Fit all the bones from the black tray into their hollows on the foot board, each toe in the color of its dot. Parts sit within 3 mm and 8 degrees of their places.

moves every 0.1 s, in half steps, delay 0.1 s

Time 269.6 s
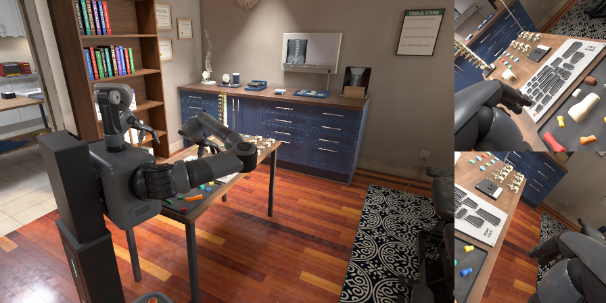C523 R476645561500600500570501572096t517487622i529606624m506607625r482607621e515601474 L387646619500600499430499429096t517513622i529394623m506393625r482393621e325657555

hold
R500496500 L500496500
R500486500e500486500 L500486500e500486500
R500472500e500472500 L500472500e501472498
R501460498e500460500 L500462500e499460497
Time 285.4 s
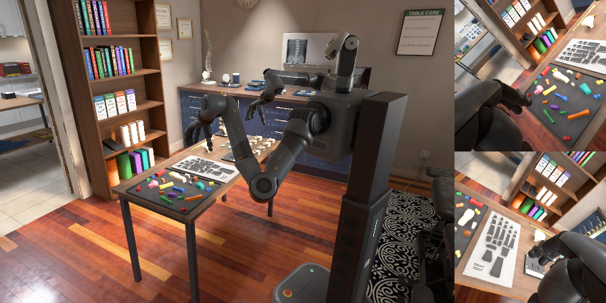C523 R531608604500600499430501571096t517487622i529606623m506607625r482607621e617563641 L471608516501600499570499429096t517513622i529394623m506393625r482393621e537621448

B535502579
B535502581
B535502580
B536502581
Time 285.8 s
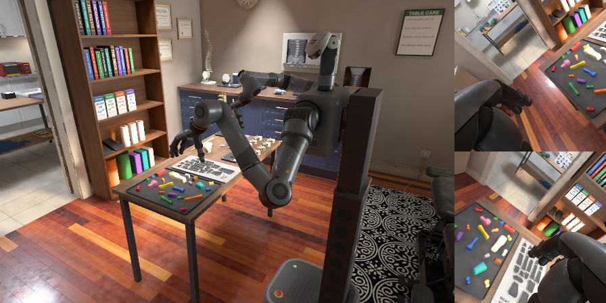C523 R500608584501600500414501551096t517487622i529606623m506607625r482607621e571563643 L465609484501600500586499449096t517513622i529394623m506393625r482393621e547622438

B535503580
B535503578
R503500495 B534502575
B533502572
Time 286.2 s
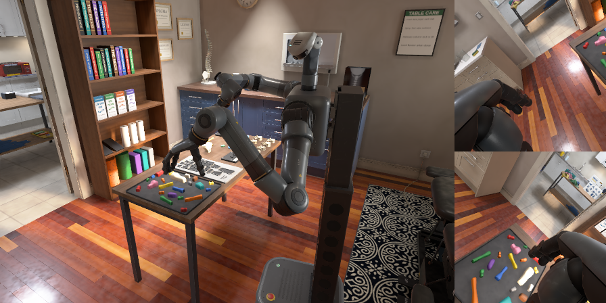C523 R475608562501600500404501527096t517487622i529606623m506607625r482607621e530563636 L467608456501600499596499472096t517513622i529394623m506393625r482393621e557622431

B531503573
B530503571
B530502565
L482506505 B529502559
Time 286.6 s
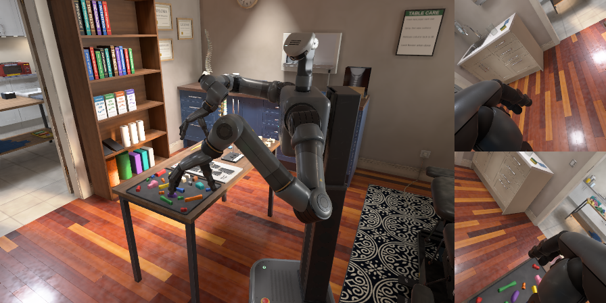C523 R460607534500600500400500504096t517487622i529606623m506607625r482607621e495564619 L476608429500600500600500495096t517513622i529394623m506393625r482393621e566620425

B526502556
B524502554
B522501549
R503498504 B520501545
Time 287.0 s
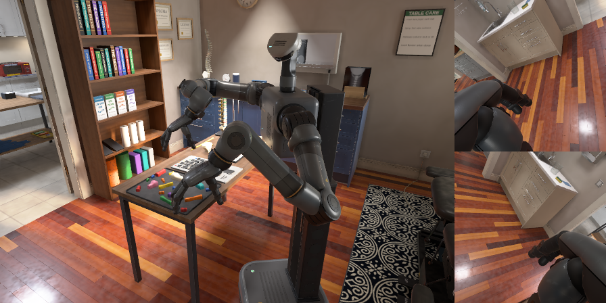C523 R451608510501600500401501486096t517487622i529606623m506607625r482607621e471564602 L485609410501600500599499513096t517513622i529394623m506393625r482393621e574620423

B518501540
L494500504 B516501536
B514501530
B511501525
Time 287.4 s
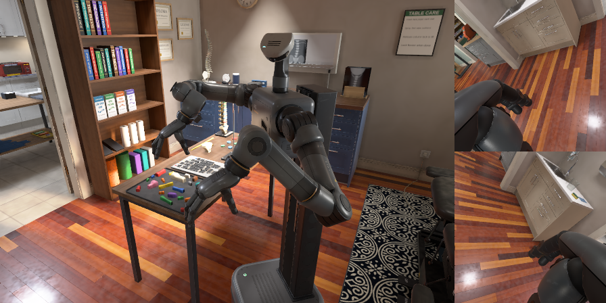C523 R446608495501600500403501474096t517487622i529606623m506607625r482607621e457564589 L492609399501600500597499525096t517513622i529394623m506393625r482393621e580620423

B509501520
B506501515
R497500505 L497498505 B504501511
L498500504
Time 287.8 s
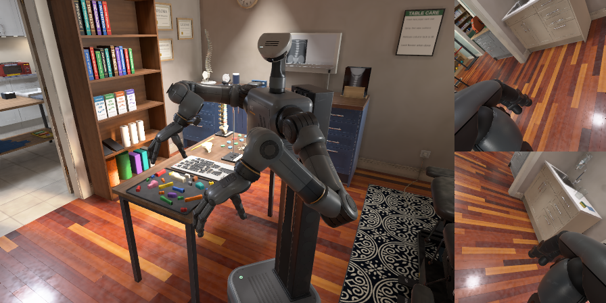C523 R445608487501600500405501469096t517487622i529606623m506607625r482607621e451564583 L497609394501600500595499531096t517513622i529394623m506393625r482393621e582620423

hold
hold
hold
hold
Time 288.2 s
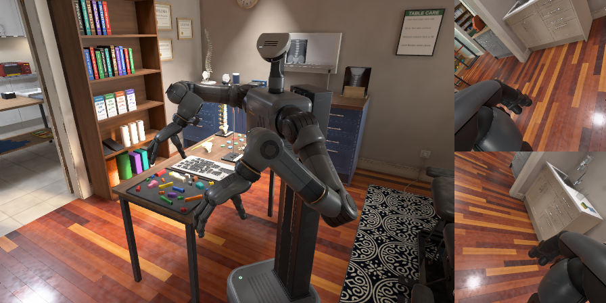C523 R446608487500600500405500469096t517487622i529606623m506607625r482607621e451564583 L497609394501600500595499531096t517513622i529394623m506393625r482393621e582620423

hold
hold
hold
hold
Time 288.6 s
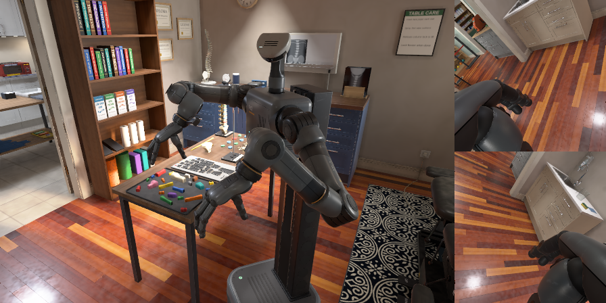C523 R446608487500600500405501468096t517487622i529606623m506607625r482607621e451564583 L498609394501600500595499531096t517513622i529394623m506393625r482393621e583620423

Rm500499500
Rm500485500r501492501
Rm500453486r503463497
Ri500499500m500445466r505438472
Rm500458454r504446451
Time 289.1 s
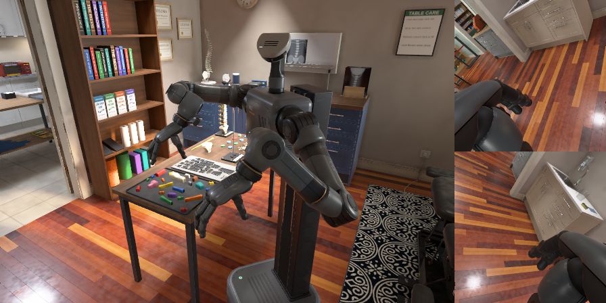C523 R446608487500600500405501468086t517487622i529606624m506573618r484582621e451564583 L498609394501600500595499531096t517513622i529394623m506393625r482393621e583620423

Rm500482465r502472455
hold
Rm500498494r500498492
Rr500500495
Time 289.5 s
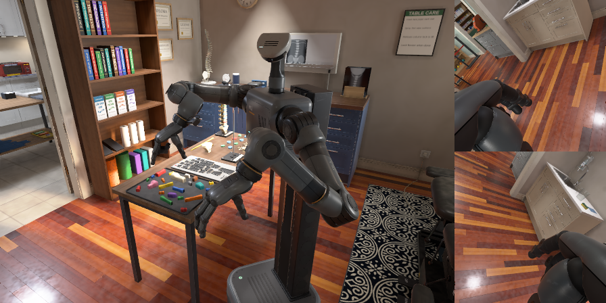C523 R446608487500600500405501468071t517487622i529605624m506544576r487539572e451564583 L498609394501600500595499531096t517513622i529394623m506393625r482393621e583620423

Rr500501496
R501502498497502496500
R505506494494504490500
R507512490488506483500r500500499
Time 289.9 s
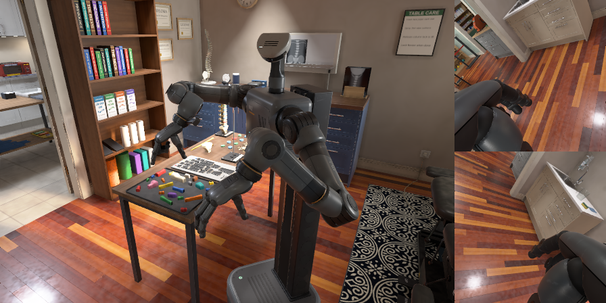C523 R446608486502600499405502469071t517487622i529605624m506544575r487540567e451565583 L498609394501600500595499531096t517513622i529394623m506393625r482393621e583620423

R509514487482508478500
R511516483478514472500
R512516479473518464500
R512516475468522456500
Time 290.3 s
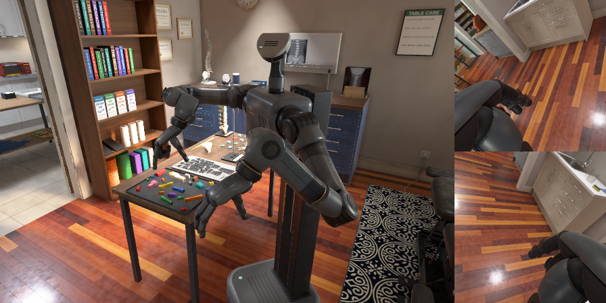C523 R449611482520597484404516476071t517487622i529605624m506544575r487540567e451572585 L498609394501600500595499531096t517513622i529394623m506393625r482393621e583620423

R507512472465526449500e505550518
R501506471461532443500e507552526
R491500473457540437500
R478496476454548431500
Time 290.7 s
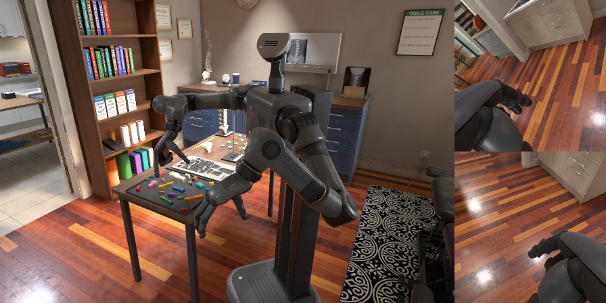C523 R451612475548574452413548488071t517487622i529605624m506544575r487540567e453584590 L498609394501600500595499531096t517513622i529394623m506393625r482393621e583620423

R461492483453552428500
R437492496452560421500
R412494511450566415500e536576540
R388504534450574411500e543574543
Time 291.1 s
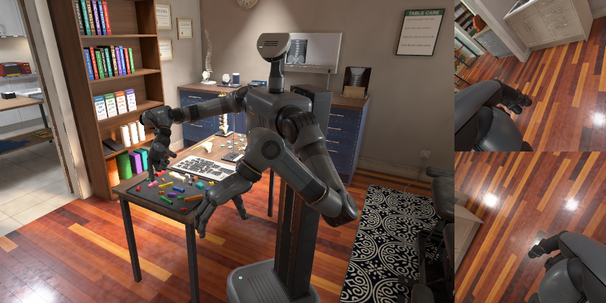C523 R440609471546521414450586494071t517487622i529605624m506544575r487540567e459600597 L498609394501600500595499531096t517513622i529394623m506393625r482393621e583620423

R363520562450580406500e553574546
R344542595449584404500e562576546
R335570633448590401500e571572546
R330600675444600397500e579570548
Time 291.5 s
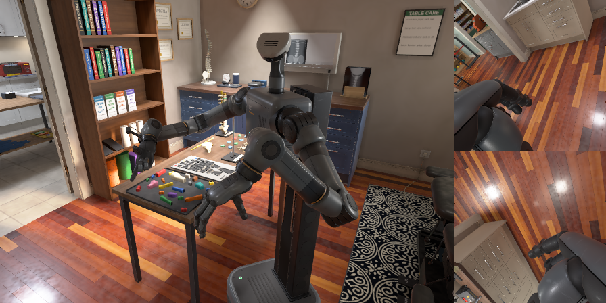C523 R407613486484473405508595471071t517487622i529605624m506543575r487540567e471616607 L498609394501600500595499531096t517513622i529394623m506393625r482393621e583620423

R336626716436612395500e586566542
R359640738426620397500e585560531
R397628719421616408500e573550511
R436602676419606425500
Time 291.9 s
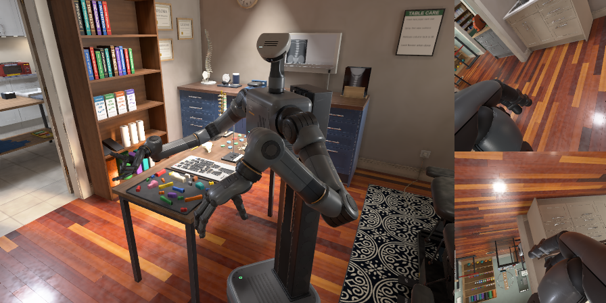C523 R371641535406486469520549415071t517487622i529605624m506543575r487540567e488628613 L498609394501600500595499531096t517513622i529394623m506393625r482393621e583620423

R464576627419598438500
R485564590418592449500e526532466
R501552561420586459500e518530458
R512544544422582464500e514526453
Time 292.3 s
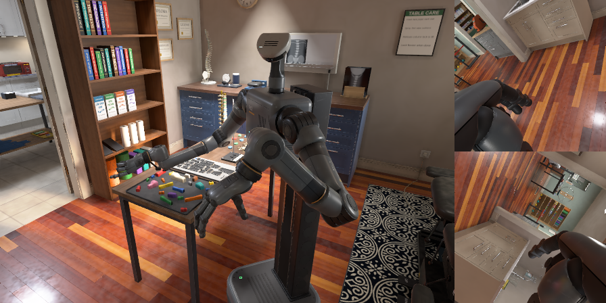C523 R365659564411532533463494407071t517487622i529605624m506543575r487540567e494635607 L498609394501600500595499531096t517513622i529394623m506393625r482393621e583620423

R523542531423580467500e510522452
R531538524429578472500e509518451
R536534522434578476500e509516451
R540530527436578480500e507514454
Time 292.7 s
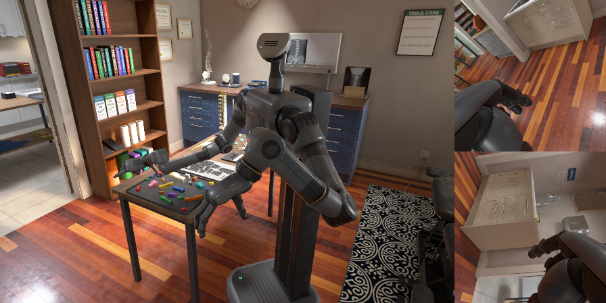C523 R372671572450574545415469458071t517487622i529605624m506543575r487540567e497640597 L498609394501600500595499531096t517513622i529394623m506393625r482393621e583620423

R541522535442578483500e507512459
R542514552445578484500e504508460
R537504565452576488500e503506466
R533498574461566492500e502504474
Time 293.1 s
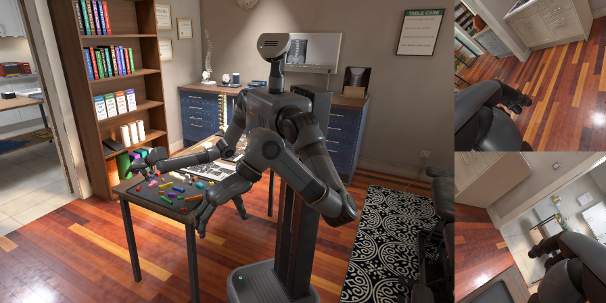C523 R382677582484595527406477525071t517487622i529605624m506543575r487540567e499642589 L498609394501600500595499531096t517513622i529394623m506393625r482393621e583620423

R526494575470556494500e500502482
R522492569478544496500e497500487
R519492561484536497500e498500490
R517494551487528498500e499500493
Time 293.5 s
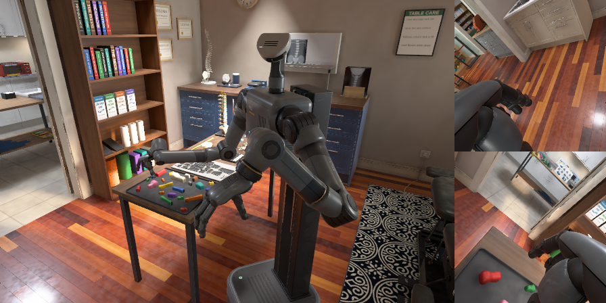C523 R389677597496599509423491563071t517487622i529605624m506543575r487540567e499642586 L498609394501600500595499531096t517513622i529394623m506393625r482393621e583620423

R516496541489522499500e500500496
R514498531494518499500e500500496
R509500522496512498500
R505500512498506499500
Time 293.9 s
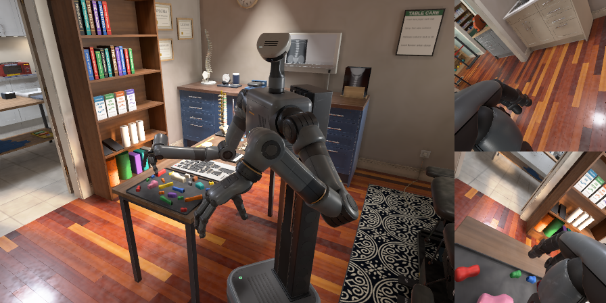C523 R392677605498600502434497575071t517487622i529605624m506543575r487540567e499642586 L498609394501600500595499531096t517513622i529394623m506393625r482393621e583620423

R502500505
hold
hold
R500502500i500499501
R500514500t500506502i499489502e503500513
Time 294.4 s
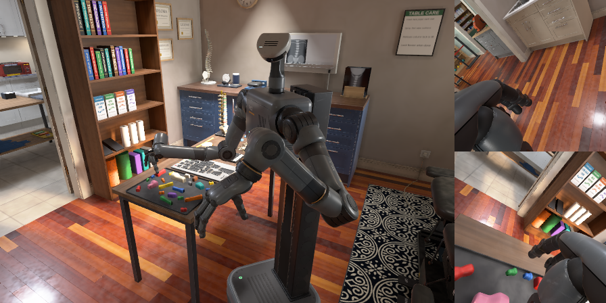C523 R393677606498600502435497576071t517487622i529605624m506543575r487540567e499642586 L498609394501600500595499531096t517513622i529394623m506393625r482393621e583620423

R500528500t500511502i498483502e506500525
R501530503t500512501i499486500
R499526502t500511500i499491499
R500522500500498500500t500510500i500497500
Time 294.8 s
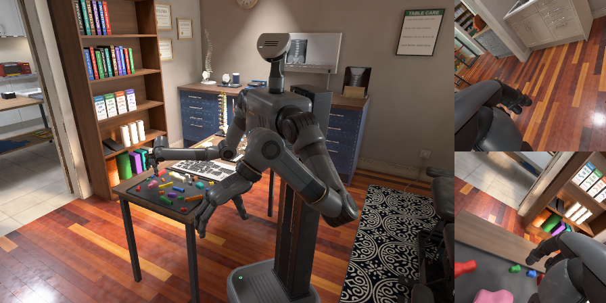C523 R393682607498600502435497576051t517499624i527588625m506543575r487540567e500642589 L498609394501600500595499531096t517513622i529394623m506393625r482393621e583620423

R500518500t500511500i500495500
R500518500t500504500i500494500
R499518502t500513500i498483499m500500498r500500498
R499518502t500502500i500499500m500501500r500501500
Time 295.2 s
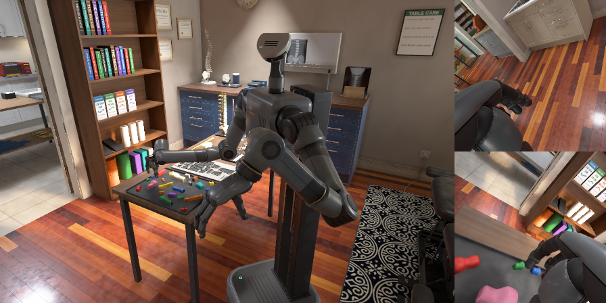C523 R393687607498600502435497576038t517509624i527582625m506544575r487540567e500642589 L498609394501600500595499531096t517513622i529394623m506393625r482393621e583620423

R500516500t500509499i499493499m500500499r500500499
R500514500t500497499i501507500m500500501r500500501
R500514500t500497500
R500516500502498501500
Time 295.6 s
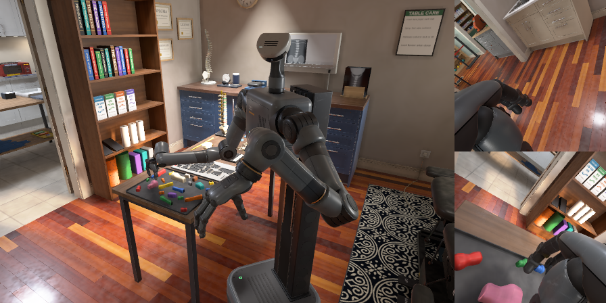C523 R393690607498600502434497576030t517514623i526578625m506544574r487540566e500642589 L498609394501600500595499531096t517513622i529394623m506393625r482393621e583620423

R500514500
R501514503
R499514502
hold
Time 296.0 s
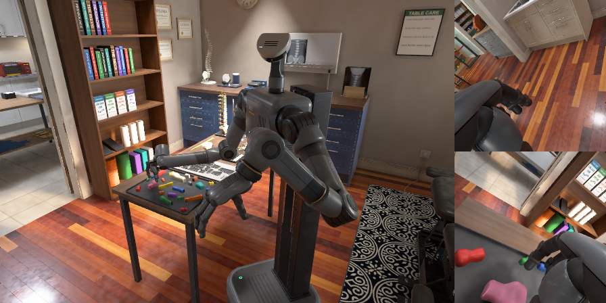C523 R393694607498600503434496575035t517511624i527582625m506544575r487540566e500642589 L498609394501600500595499531096t517513622i529394623m506393625r482393621e583620423

hold
hold
R502514501t500504500i500497500
R502528501499502502500t500506500i500495500
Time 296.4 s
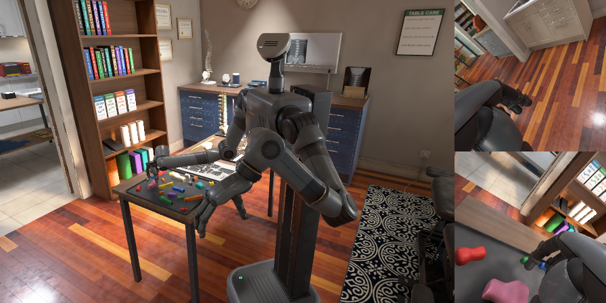C523 R392695607497600503434496575035t517512624i527581625m506544575r487540566e500642589 L498609394501600500595499531096t517513622i529394623m506393625r482393621e583620423

R500530500
R498522499t500504500i500495500
R500512500t500503500i500496500
Rt500503500i500496500
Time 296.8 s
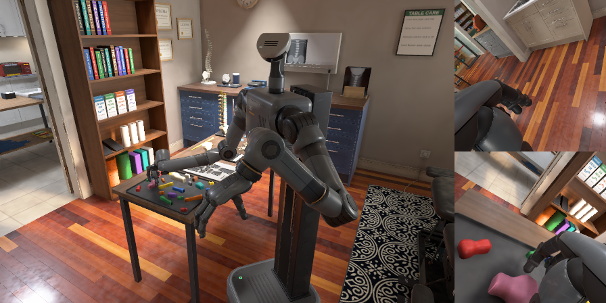C523 R392700607497600503435496575026t517517624i526575625m506544575r487540566e500642589 L498609394501600500595499531096t517513622i529394623m506393625r482393621e583620423

Rt500504500i500496500
Rt500504500i500496500
Rt499500500i500501500
Rt500507499i499494499m500500499r500500499
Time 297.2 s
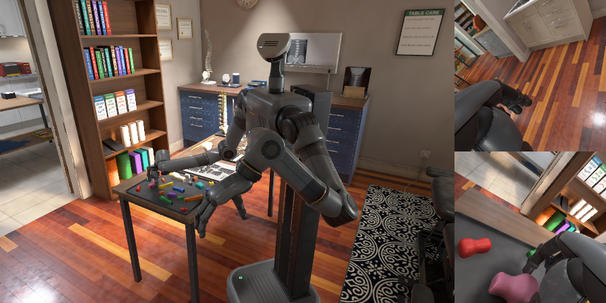C523 R392700607497600503435496575023t517519624i526573625m506544575r487540566e500642589 L498609394501600500595499531096t517513622i529394623m506393625r482393621e583620423

Rt501514497i499486497m500500497r500500497
Rt502519496i498481495
R500492500t503518496m500500497r500500497
R502482501t504520495i499481494m500500497r500500497
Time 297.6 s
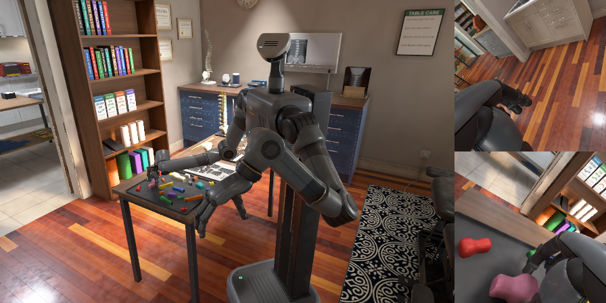C523 R392700607497600503435496575019t515521623i526570625m506544571r487540563e500642589 L498609394501600500595499531096t517513622i529394623m506393625r482393621e583620423

R511468505500504500500m500500497
R526460511500512500500m500500497r500500497e521504517
R548462517500522500500i498481495m500500497e532508525
R568468524498530499500m500500497r500501497e545510526
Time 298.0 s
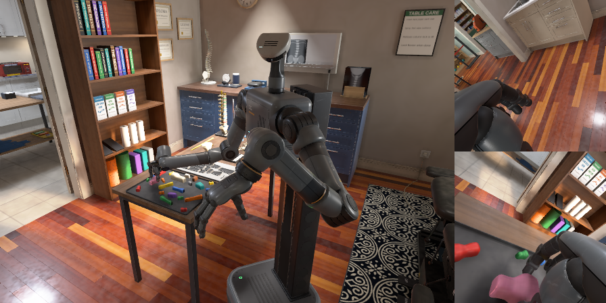C523 R398692609497600503441496581019t515522623i526570625m506544568r487540560e504644591 L498609394501600500595499531096t517513622i529394623m506393625r482393621e583620423

R588478530498538499500e557512521
R601488534499544497500i498480494m500500497r500501498e563510522
R608496535499546497500e565508518
R609500538500548500500e565504518
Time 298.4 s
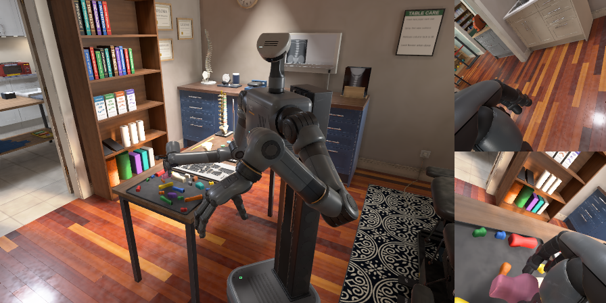C523 R419689616498600502469497595019t515522623i526571625m506544564r487542557e518646596 L498609394501600500595499531096t517513622i529394623m506393625r482393621e583620423

R609502538500548500500t505519496m500501499r500501499e564502520
R609502538501548498500e561498525
R609502538499548497500e561496517
R607502537499548497500e562492515
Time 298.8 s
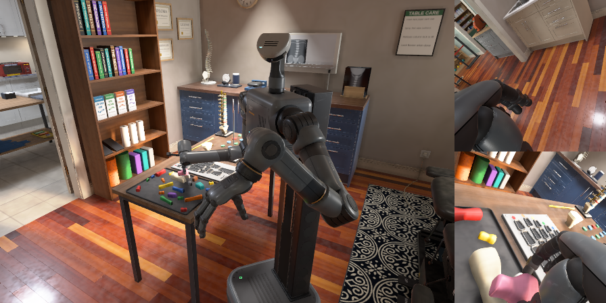C523 R442689624498600503504497600019t516522623i526570625m506545563r486542557e532646601 L498609394501600500595499531096t517513622i529394623m506393625r482393621e583620423

R608500535501548498500e560492505
R609500538501548498500e561494490
R609502538500548500500e559494475
R609504538500548500500e556492472
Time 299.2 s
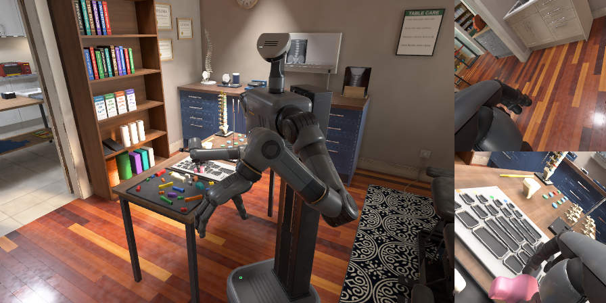C523 R466689632499600503539497592019t516522623i526570625m506545563r486542557e546644599 L498609394501600500595499531096t517513622i529394623m506393625r482393621e583620423

R600508533501544498500e547492472
R588516530501538498500e539494475
R563526522501528498500e525496481
R538530514501518498500
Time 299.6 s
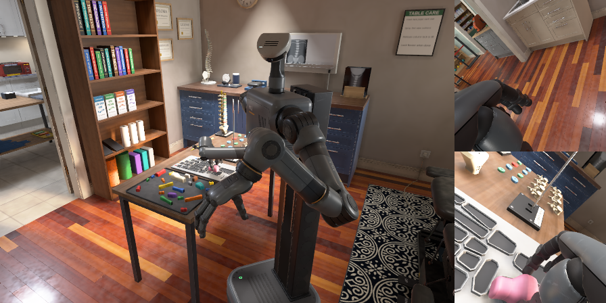C523 R484692638501600504563497578019t516522623i526570625m506545563r486542557e555642594 L498609394501600500595499531096t517513622i529394623m506393625r482393621e583620423

R517520506
hold
R502500501
hold
R500500500
